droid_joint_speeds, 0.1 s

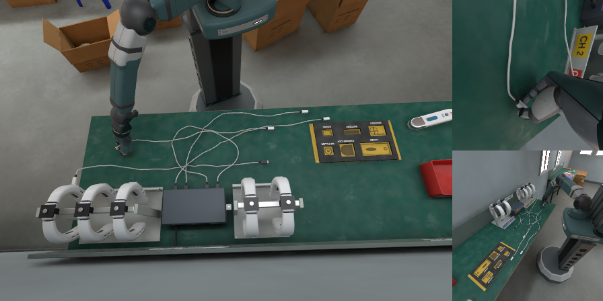R joints 65 74 73 3 -89, 316 -616 15, -37 -62 -69, 86 6 -51, 6, tips 15 31 125, 16 60 125, 6 43 74. Torso joints 716. Base. Camera 841 -266 989, -32 9 -94, 36 93 -3

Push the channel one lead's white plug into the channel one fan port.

[0.01, 0.03, -0.03, 0.01, -0.01, 1.00, -0.007, 0.020, 0.000, -0.005, -0.021, 0.007, 0.000, 0.000, 0.000, 0.000, 0.000, 0.000, 0.00]
